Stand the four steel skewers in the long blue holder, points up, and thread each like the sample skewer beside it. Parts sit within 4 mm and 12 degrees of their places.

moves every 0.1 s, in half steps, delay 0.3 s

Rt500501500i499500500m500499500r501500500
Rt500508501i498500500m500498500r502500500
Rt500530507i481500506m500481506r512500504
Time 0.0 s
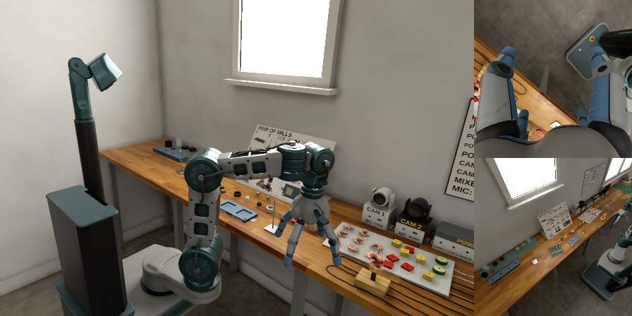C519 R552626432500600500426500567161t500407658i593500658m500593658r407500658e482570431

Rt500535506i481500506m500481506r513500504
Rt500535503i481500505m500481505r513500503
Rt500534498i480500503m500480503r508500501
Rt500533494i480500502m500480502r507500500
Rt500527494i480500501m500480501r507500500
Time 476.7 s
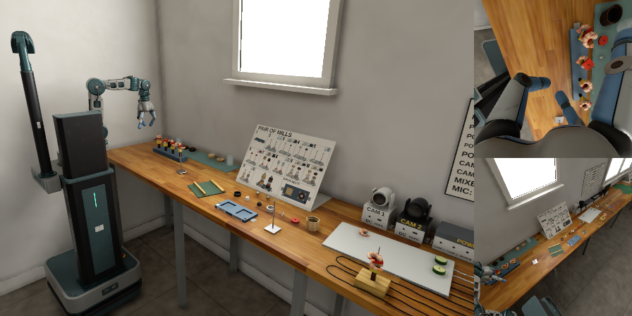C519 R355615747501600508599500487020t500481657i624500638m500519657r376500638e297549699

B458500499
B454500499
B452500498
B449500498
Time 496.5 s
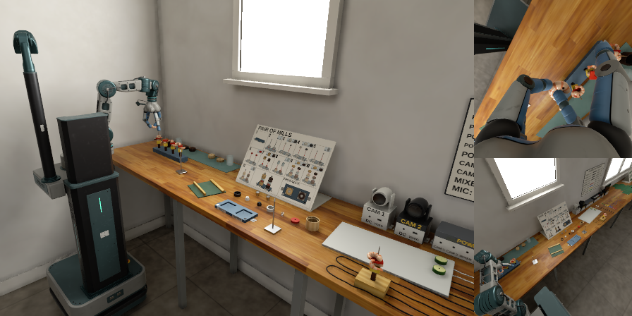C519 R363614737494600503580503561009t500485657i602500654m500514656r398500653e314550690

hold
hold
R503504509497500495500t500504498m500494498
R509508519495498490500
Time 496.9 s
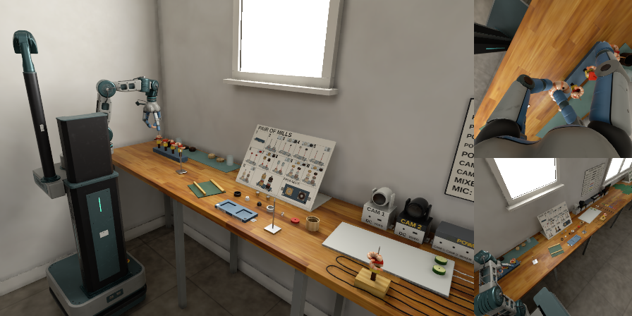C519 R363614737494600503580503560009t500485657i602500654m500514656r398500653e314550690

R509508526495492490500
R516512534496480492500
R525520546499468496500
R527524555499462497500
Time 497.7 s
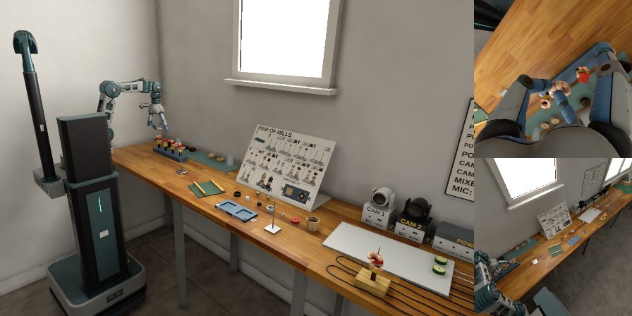C519 R371620752499600500557501582009t500486657i602500654m500514657r398500653e319553700

R528522553503462499500
R527522546501466498500
R521520540501470498500
R516514534500476500500
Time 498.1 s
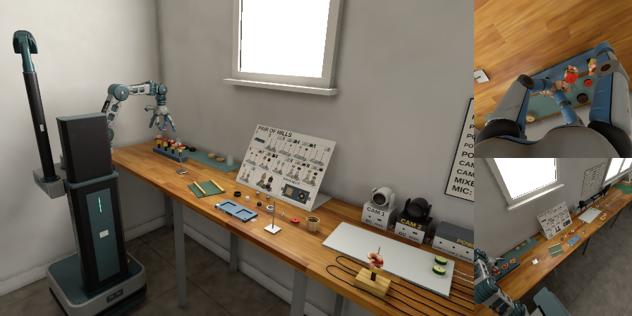C519 R376625762499600500535500594009t500486657i602500654m500514657r398500653e326559709

R513510525502482501500
R509508518503488499500
R505504510501492498500
hold
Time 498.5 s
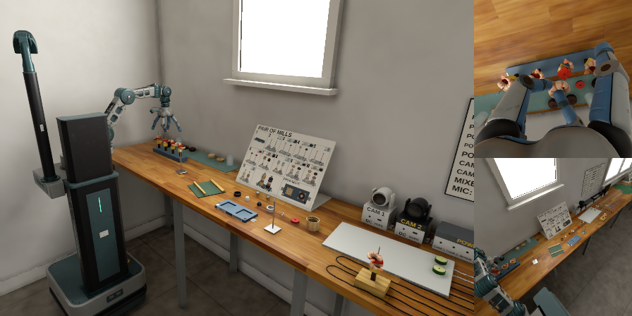C519 R380628769499600499517501599009t500486657i602500654m500514657r398500653e331565716

hold
hold
hold
hold
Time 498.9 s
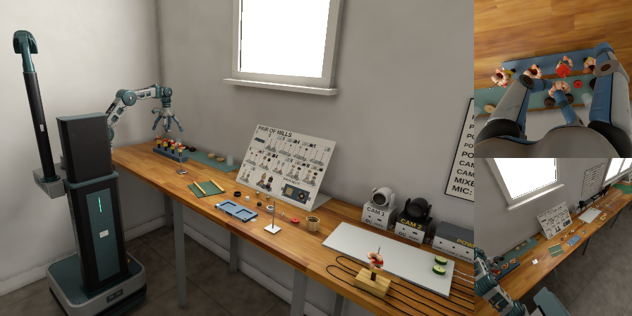C519 R380629770500600500513500599009t500486657i602500654m500514657r398500653e332566717

hold
hold
R497500501
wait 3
R492510504504500501500
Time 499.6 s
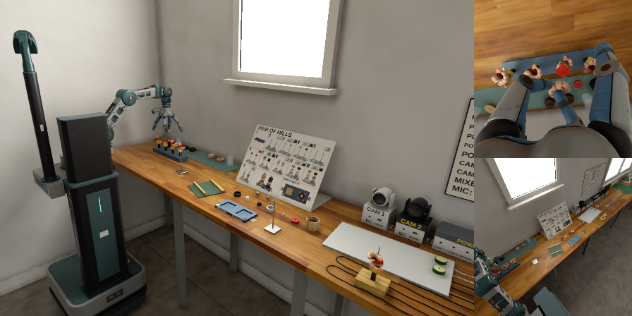C519 R380629770500600500514500599009t500486657i602500654m500514657r398500653e332566717

R483520507506500502500
R486524506
R493522502
R498526499502500501500
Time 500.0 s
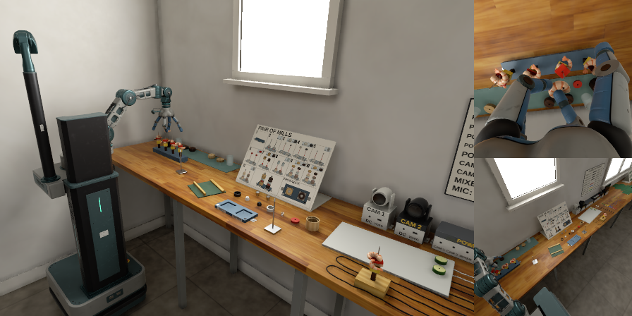C519 R379631771500600502514499599009t500486657i602500654m500514657r398500653e331565716

R501532498
R501540498
R500544500
R500534500
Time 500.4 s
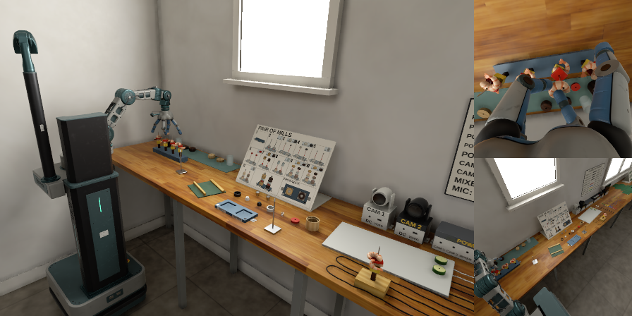C519 R378636772499600503514497599009t500486657i602500654m500514657r398500653e331565716

R500522500
R500510500
hold
hold
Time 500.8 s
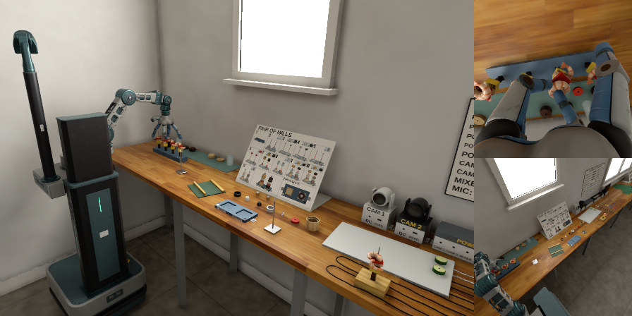C519 R378643772499600503514497599009t500486657i602500654m500514657r398500653e331566717

Rt500503499m500495497
Rt500501500m500498499
Rt500499500m500501500
Rt500497499m500503500
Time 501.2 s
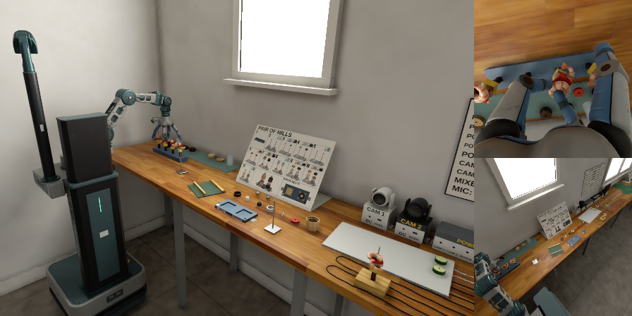C519 R378644772499600503514497599009t500486657i602500654m500514657r398500653e331566717

Rm500503500
Rt500498500
R500498500m500502500
R500482500
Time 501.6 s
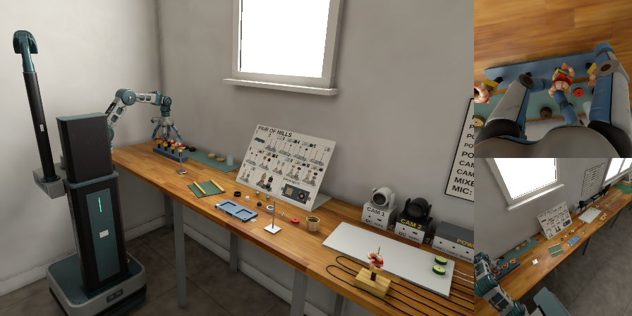C519 R378644772499600503514497599013t500484657i602500654m500516657r398500653e331566717

R500460500
R497436497t500499500i509500495m500501500r491500495
R492424491i514500491m500501501r485500490
R481432479i516500489r483500488
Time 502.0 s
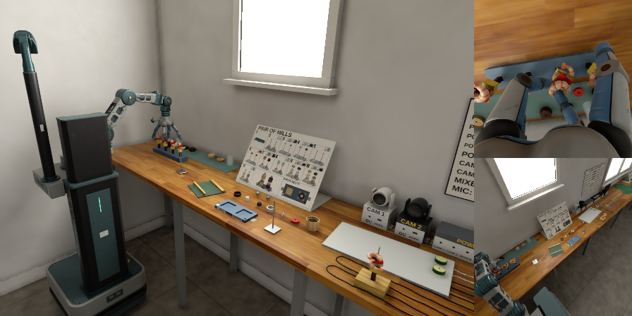C519 R378642772499600503514497599017t500482657i602500654m500518657r398500653e331565716

R472450468t500499501i513500490m500501501r487500490
R467472465i509500493r491500493e476470463
R470488470i506500495e479476466
R478498476
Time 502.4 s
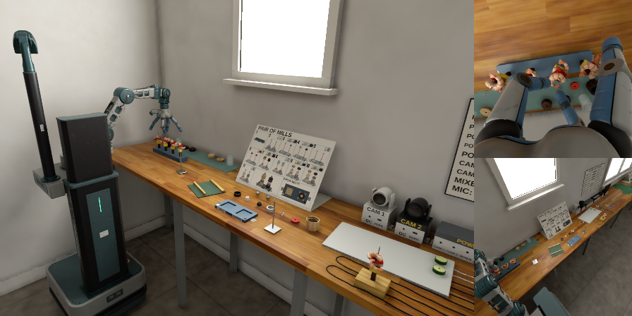C519 R375627768500600503514497599019t500481657i618500643m500519658r382500643e327561712

R486500485r499500499
R492500493i501500499r499500499
hold
hold
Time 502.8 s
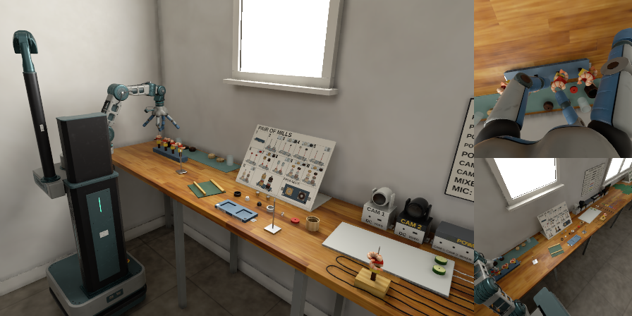C519 R370625763500600503514497599020t500480658i624500639m500519658r377500639e323557706

hold
hold
R486500485t500489500m500511500
R467500466t500477500m500523500
R446498445t500473500m500529500
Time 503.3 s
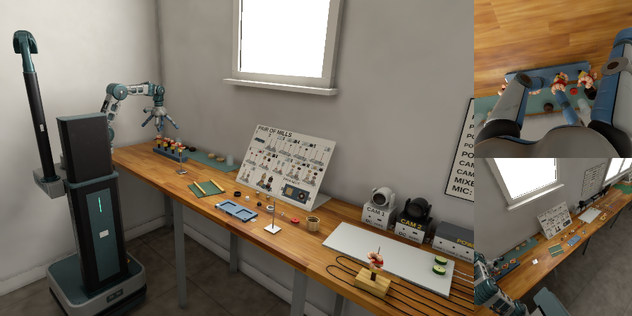C519 R369625763499600503514497599020t500480658i624500638m500519658r376500638e323556706

R435498433t500481499
R436498432m500512499
R440498437
R449500448t500499500
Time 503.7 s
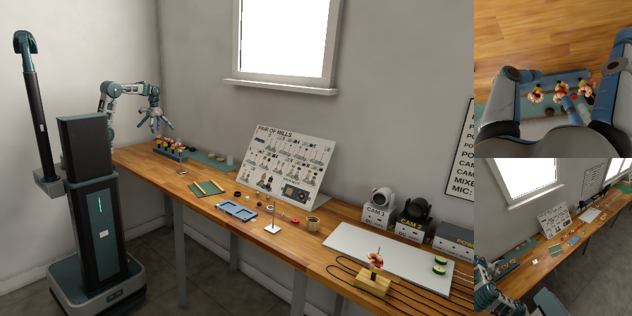C519 R360625753500600503514497599073t500454658i624500638m500545658r376500638e314551696

R460500460
R473500473
R483500482
hold
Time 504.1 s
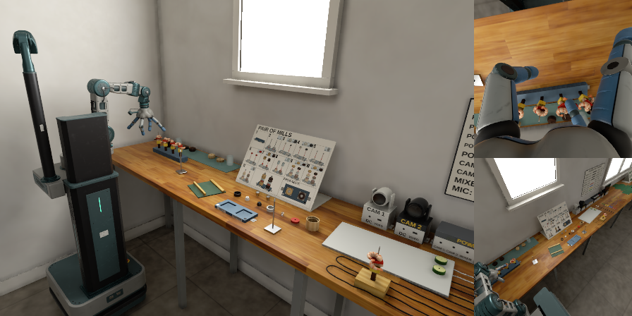C519 R348625741500600503514497599080t500451657i624500638m500550657r376500638e304549685

hold
R500498500
hold
hold
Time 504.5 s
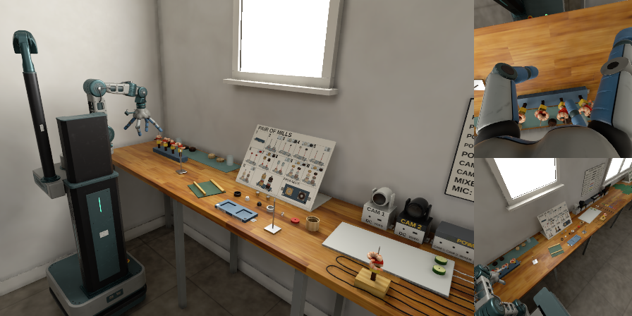C519 R347625739499600503514497599080t500451657i624500638m500550657r376500638e302549682

hold
hold
hold
hold
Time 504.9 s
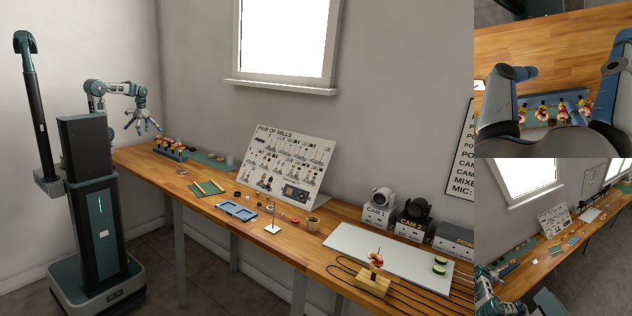C519 R347625739499600503514497599080t500451657i624500638m500550657r376500638e302549682

hold
hold
hold
hold
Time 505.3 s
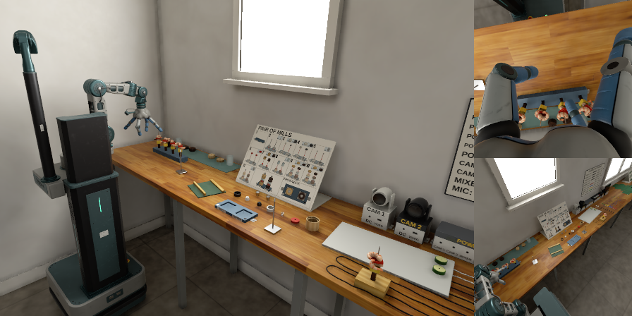C519 R347625739499600503514497599080t500451657i624500638m500550657r376500638e302549682

hold
